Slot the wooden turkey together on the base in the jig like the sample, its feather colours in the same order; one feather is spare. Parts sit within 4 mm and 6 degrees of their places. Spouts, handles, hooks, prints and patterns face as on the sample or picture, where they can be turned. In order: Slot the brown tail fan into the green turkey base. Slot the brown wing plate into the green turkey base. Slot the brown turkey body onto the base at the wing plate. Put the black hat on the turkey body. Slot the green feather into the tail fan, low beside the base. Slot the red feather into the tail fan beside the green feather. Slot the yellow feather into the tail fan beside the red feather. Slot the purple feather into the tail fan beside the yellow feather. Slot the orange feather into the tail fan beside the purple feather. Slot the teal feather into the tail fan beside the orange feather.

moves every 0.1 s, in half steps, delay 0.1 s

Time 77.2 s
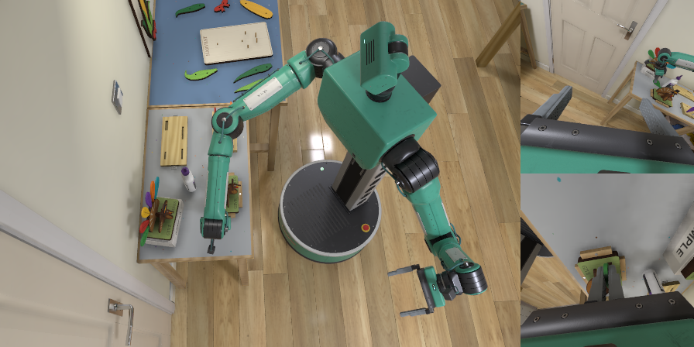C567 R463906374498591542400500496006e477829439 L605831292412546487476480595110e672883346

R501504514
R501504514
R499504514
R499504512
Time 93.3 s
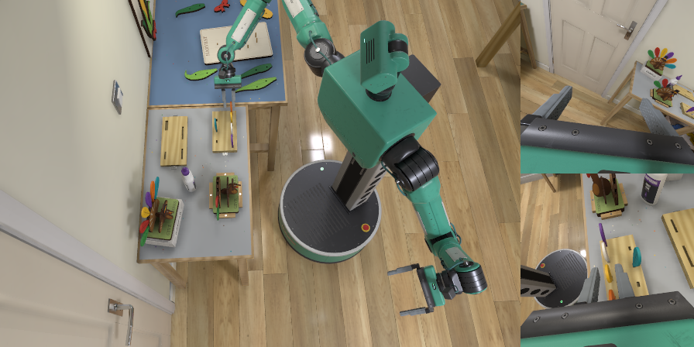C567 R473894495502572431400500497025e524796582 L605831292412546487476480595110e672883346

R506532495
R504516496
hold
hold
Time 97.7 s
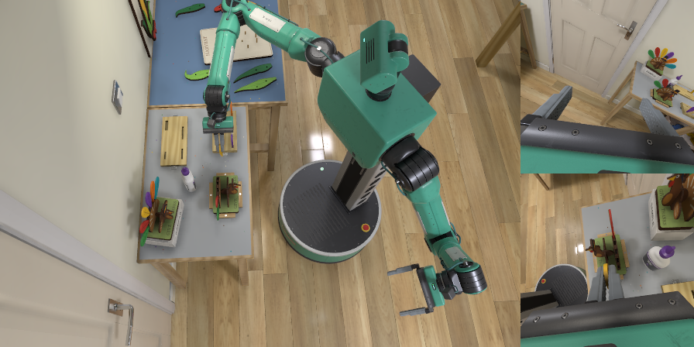C567 R467866427502581441400500496006e481813550 L605831292412546487476480595110e672883346

R490508402504500502500
R489524413504500502500
R490538423
R493544444502500500500
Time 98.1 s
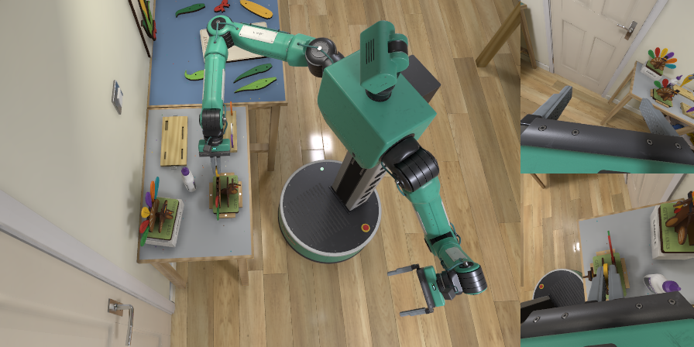C567 R464868405502583445400500496006e469819528 L605831292412546487476480595110e672883346

R497542466
R499534488e496510480
R500528500
R500516504
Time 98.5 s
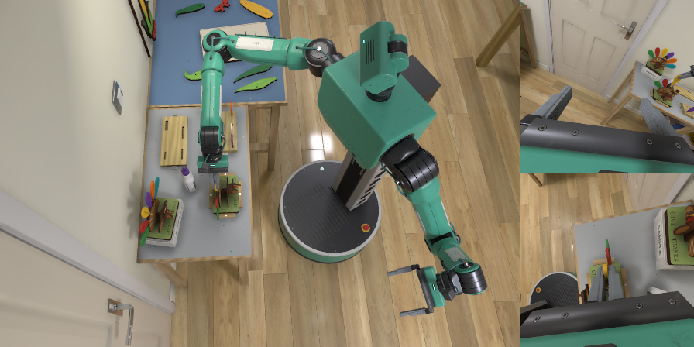C567 R463878395502584446400500496006e466823518 L605831292412546487476480595110e672883346

hold
hold
hold
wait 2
R500498504
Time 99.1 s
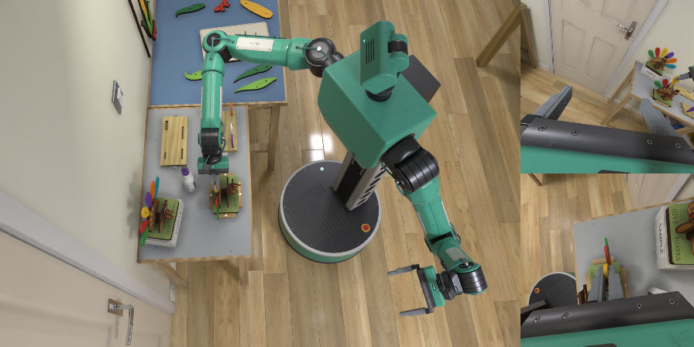C567 R462880396502584446400500496006e467824518 L605831292412546487476480595110e672883346

hold
R502498504
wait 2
R500498502502500500500
R500502502
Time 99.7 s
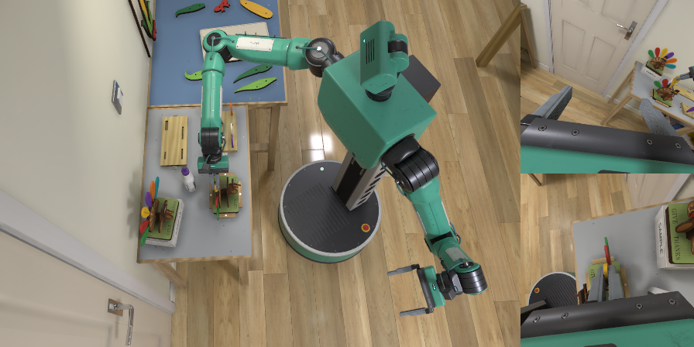C567 R462880396502584446400500496006e467824518 L605831292412546487476480595110e672883346

R500508504502500502500
R500510504
R502508504
R502508504
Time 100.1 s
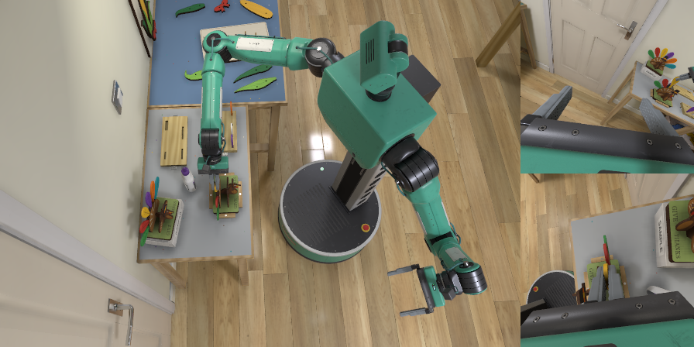C567 R462882396502585447400500496006e467825518 L605831292412546487476480595110e672883346

R500508504
R500510504
R501510506
R501510506
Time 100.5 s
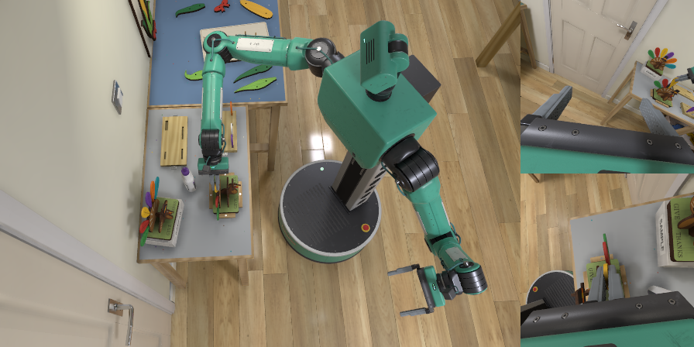C567 R462884397502585447400500496006e467825518 L605831292412546487476480595110e672883346

R501510506
R500510504
R500510504
R500510504
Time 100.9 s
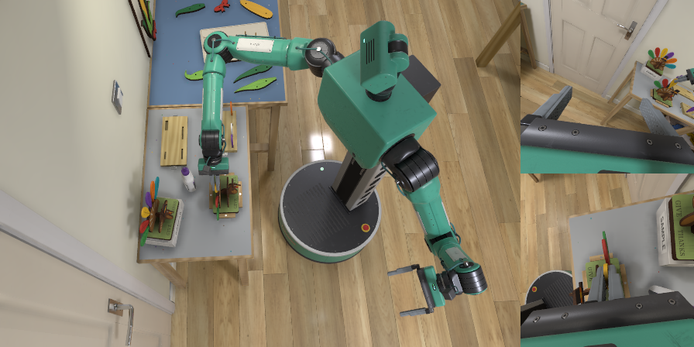C567 R462886397502585447400500496006e467826519 L605831292412546487476480595110e672883346

R500510504
R500510504
R500510504
R500510504
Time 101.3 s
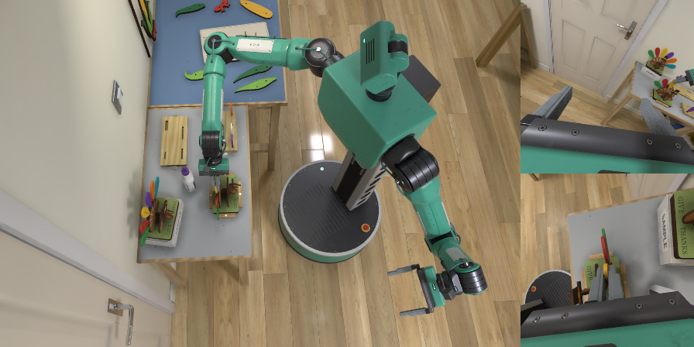C567 R462888398502585447400500496006e468827519 L605831292412546487476480595110e672883346

R500516504502502500500
R500520504
R500524504
R500526504
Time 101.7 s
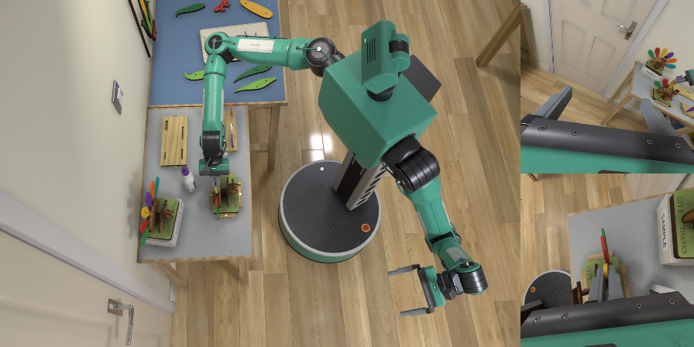C567 R462888398501585447400499497006e468827519 L605831292412546487476480595110e672883346

hold
hold
R502510504
R502498504502500498510
